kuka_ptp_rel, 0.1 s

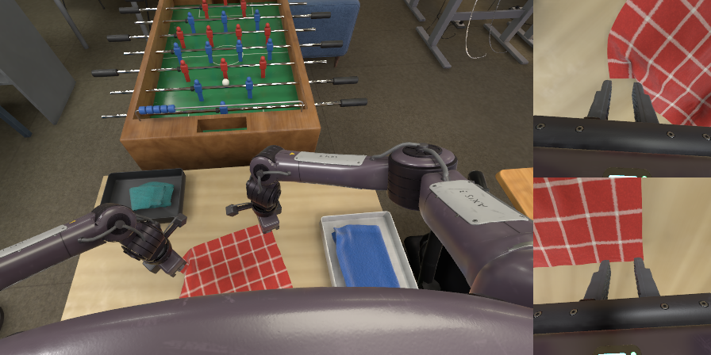R joints 58 13 -97 72 -67 -24 42, 414 -21 69, -2 -1 -100, 97 26 -2, 30. L joints 28 58 -70 105 -59 -35 78, 317 240 71, 0 -3 -100, -67 -74 2, 26. Torso joints 878. Base. Camera 125 -3 814, 52 -4 -85, -7 -100 0

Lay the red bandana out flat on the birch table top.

R: PTP_REL {A1 0.06, A2 -1.37, A3 -0.07, A4 -2.95, A5 0.27, A6 1.02, A7 -1.56}
L: PTP_REL {A1 0.14, A2 -0.58, A3 0.39, A4 -1.45, A5 -0.23, A6 0.85, A7 0.51}
